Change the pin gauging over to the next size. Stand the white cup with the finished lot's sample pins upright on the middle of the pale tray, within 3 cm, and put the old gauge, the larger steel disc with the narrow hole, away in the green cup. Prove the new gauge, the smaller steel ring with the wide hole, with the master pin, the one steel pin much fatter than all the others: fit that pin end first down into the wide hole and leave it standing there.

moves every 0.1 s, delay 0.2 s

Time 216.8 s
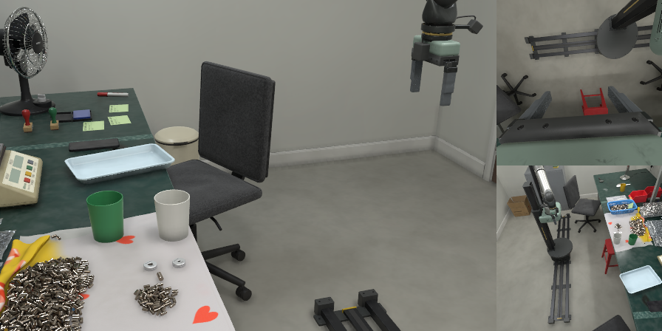C522 R599581556500600500527500404110e645487487

hold
B500498500
B500493500
B500486500
B500479500
B500472500
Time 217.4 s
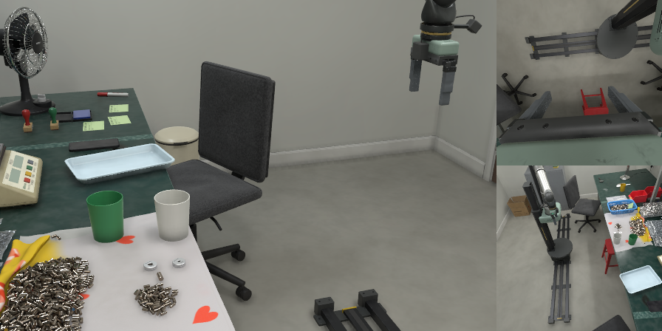C522 R599581558500600500527500404110e645487488

B500465500
B500459500
B501453500
B501448500
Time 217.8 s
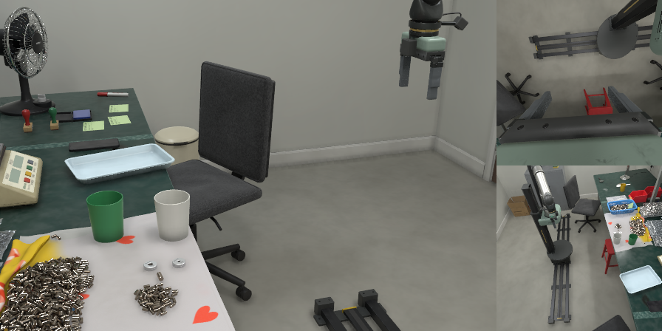C522 R595581571500600500527500404110e642487499

B500444500
B500440499
B500436499
B500434500
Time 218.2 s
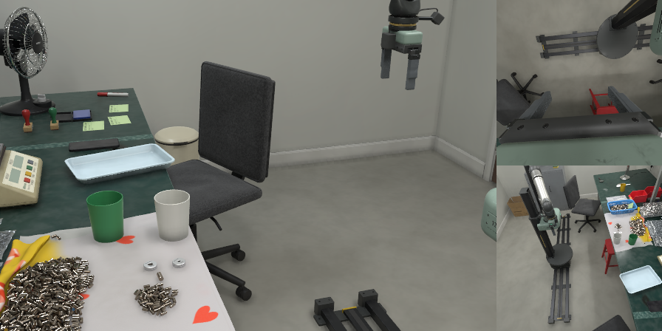C522 R590581590500600500527500404110e635487521

B501431500
B501430500
B500429500
B500429500
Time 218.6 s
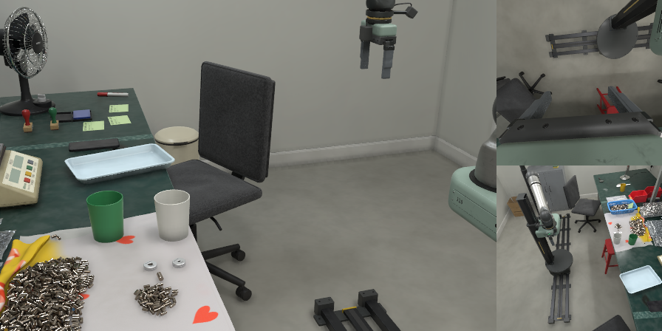C522 R580581622500600500527500404110e627487549

B501429500
B501430499
B500432499
B500435500
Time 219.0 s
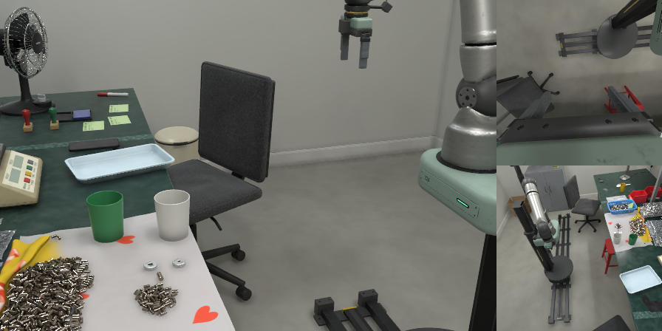C522 R572581653500600500527500404110e618487579

B500439500
B501443500
B501447500
B500452500
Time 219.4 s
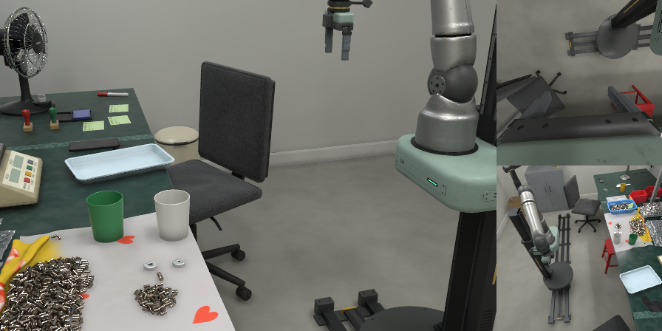C522 R564581680500600500527500404110e611487607

B500458500
B500463500
B500469500
B500476500
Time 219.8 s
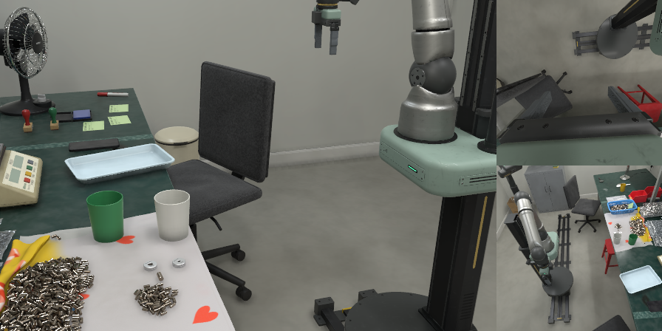C522 R559581699500600500527500404110e605487628

B501484500
B501491500
hold
hold
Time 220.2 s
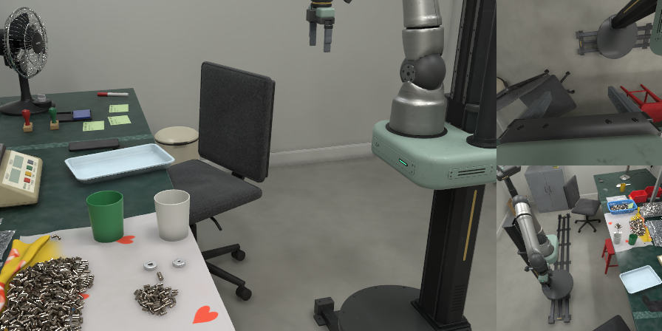C522 R556581708500600500527500404110e601487638

hold
hold
hold
hold
R494502488500500501500
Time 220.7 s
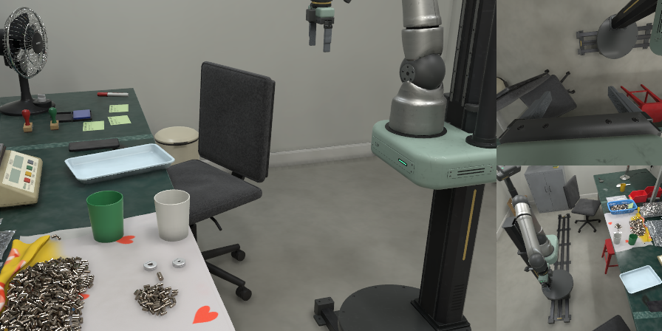C522 R556581709500600500527500404110e601487639

R488505476499500502500
R484506469499500502500
R483506467500500503500
R480507460499500504500
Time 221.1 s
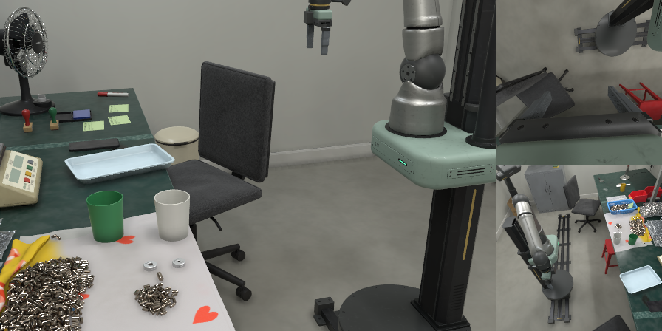C522 R552583702498600499527500404110e602487637

R477508455499500504500
R476509454499500503500
R476509454498500504500
R476509454498500504500
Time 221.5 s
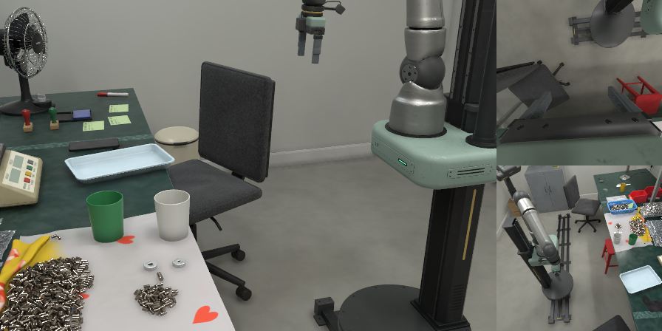C522 R544585687494600499527500404110e604485630

R476509453499499504500
R477509453499499504500
R477508454498500504500
R476508454498500504500
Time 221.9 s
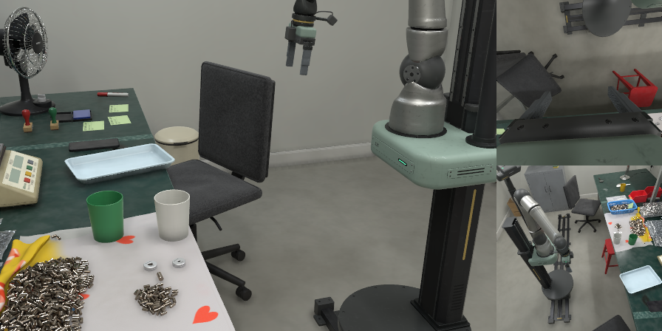C522 R533590663488599497527500404110e606485625

R476509454499500504500
R476509453499500504500
R476509453498500504500
R476509454498500504500
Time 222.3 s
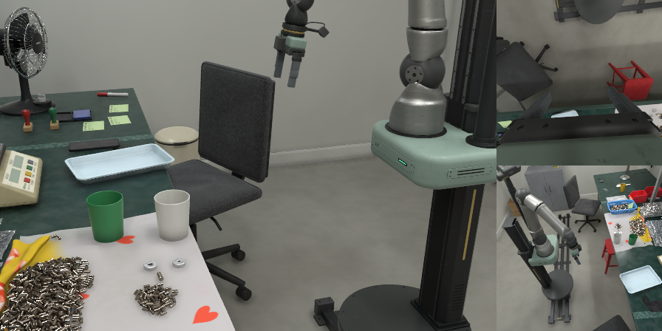C522 R524593646483598495527500404110e604485623

R476508454499500505500
R476508453499500505500
R477508453499499504500
R476509453498499504500
